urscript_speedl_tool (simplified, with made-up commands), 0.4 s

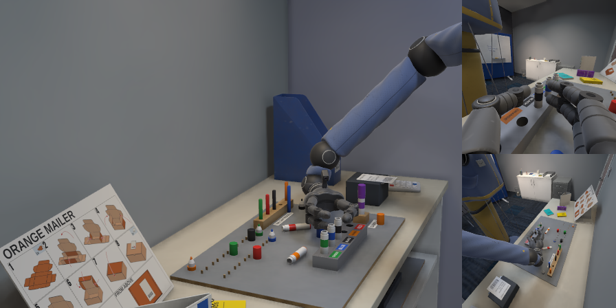R 254 519 1463, 7 5 -100, -100 2 -7, 29, tips 0 -27 176, 15 25 178, -15 25 178. Base. Camera 603, -1 23 97, 100 3 0

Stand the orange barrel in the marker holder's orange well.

speedl(in_tool([0.155, 0.015, -0.027, 0.05, -0.23, -0.86]), a=5)
rq_move(205)
set_thumb([0.000, 0.000, 0.000])
set_index([0.000, 0.000, 0.000])
set_middle([0.000, 0.000, 0.000])
set_base([0.000, 0.000, 0.002])
